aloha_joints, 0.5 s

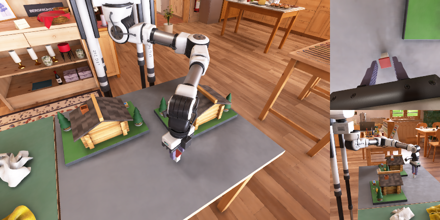R joints -55 85 96 95 96 85 117, 770 66 850, 0 0 -100, -38 92 0, 38. Torso joints 665. Base. Camera 1071 -95 1372, -69 26 -67, 35 94 0
[-0.958, 1.479, 1.667, 1.660, 1.676, 1.482, 2.038, 0.34, 0.665, 0.000, 0.000, 0.000]

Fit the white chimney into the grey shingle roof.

[-0.957, 1.470, 1.678, 1.656, 1.686, 1.471, 2.039, 0.00, 0.665, 0.000, 0.000, 0.000]
